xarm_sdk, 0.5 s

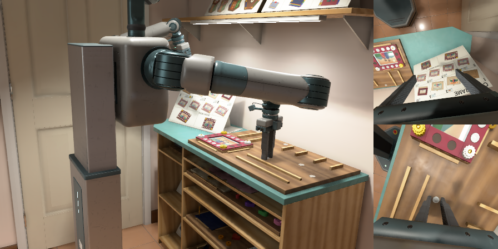R 572 -144 30, 0 0 -100, 97 26 0, 30. L 525 465 314, 30 0 -95, 1 100 0, 128. Base. Camera -429 -1198 524, 48 84 -25, 87 -50 2
right.set_servo_cartesian([571.6, -143.6, 30.0, 180.0, -0.1, 104.9])
right.set_gripper_position(201)
left.set_servo_cartesian([524.8, 465.4, 313.5, -179.8, 17.3, 179.6])
left.set_gripper_position(850)
base.move(0.0, 0.0, 0.0)

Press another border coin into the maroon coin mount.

right.set_servo_cartesian([571.5, -143.3, 28.2, 180.0, 0.0, 104.9])
right.set_gripper_position(152)
left.set_servo_cartesian([524.7, 465.3, 313.6, -179.8, 17.3, 179.6])
base.move(0.1, 0.1, 0.0)
